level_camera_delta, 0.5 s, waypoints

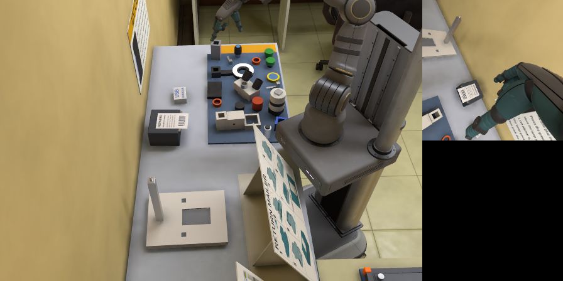R 25 805 1110, 0 100 0, -89 0 -45, 61, tips 13 -10 103, 13 88 104, 5 38 71. Base. Camera 1225, -2 76 64, 100 3 0

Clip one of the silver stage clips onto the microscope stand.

R500493505502511498489t500509501i500490501m501499492 B500500500
